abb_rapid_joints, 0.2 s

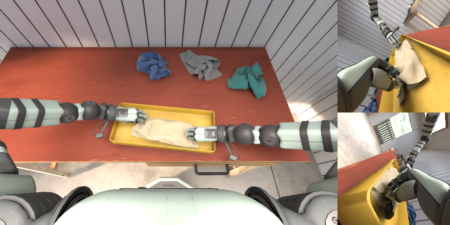R joints 86 61 42 124 -8 -7 -147, 339 -96 884, 30 38 -88, -8 93 37, 12, tips 12 27 105, 18 52 107, 3 51 106, -10 52 102. L joints 94 53 36 107 -12 -24 -129, 406 121 890, 17 -41 -90, 5 91 -41, 12, tips 13 -25 104, 18 -48 106, 3 -51 105, -11 -52 102. Torso joints 801. Base. Head 0 62. Camera 118 0 1515, 47 0 -88, 0 -100 0
T_ROB_R: MoveAbsJ [85.5,61.1,42.0,123.8,-8.5,-6.7,-147.5], vmax, fine, tool0;
T_ROB_R: g_MoveTo 11.7;
T_ROB_R: Set_thumb [12.5,27.1,105.0];
T_ROB_R: Set_index [17.8,51.9,106.6];
T_ROB_R: Set_middle [3.4,50.8,105.6];
T_ROB_R: Set_ring [-10.3,51.8,102.1];
T_ROB_L: MoveAbsJ [94.5,52.9,36.2,107.1,-12.2,-24.0,-129.4], vmax, fine, tool0;
T_ROB_L: g_MoveTo 12.4;
T_ROB_L: Set_thumb [12.9,-24.7,104.4];
T_ROB_L: Set_index [17.7,-48.4,105.8];
T_ROB_L: Set_middle [3.3,-51.0,105.2];
T_ROB_L: Set_ring [-10.6,-51.7,102.2];
Set_torso [801.3];
Set_base [0.0,0.0,0.0];
Set_head [0.1,62.0];

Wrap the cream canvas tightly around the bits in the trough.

T_ROB_R: MoveAbsJ [85.7,61.2,42.0,123.6,-8.3,-6.7,-147.4], vmax, fine, tool0;
T_ROB_R: g_MoveTo 0.0;
T_ROB_R: Set_thumb [12.5,33.1,105.0];
T_ROB_R: Set_index [17.8,41.9,105.6];
T_ROB_R: Set_middle [3.4,44.8,105.6];
T_ROB_R: Set_ring [-10.3,46.8,102.1];
T_ROB_L: MoveAbsJ [94.8,52.9,36.2,107.2,-12.0,-24.1,-129.1], vmax, fine, tool0;
T_ROB_L: g_MoveTo 3.8;
T_ROB_L: Set_thumb [12.9,-28.7,104.4];
T_ROB_L: Set_index [17.7,-41.3,104.8];
T_ROB_L: Set_middle [3.3,-46.0,105.2];
T_ROB_L: Set_ring [-10.6,-46.7,102.2];
Set_base [0.0,-0.1,0.0];
Set_head [0.2,61.9];
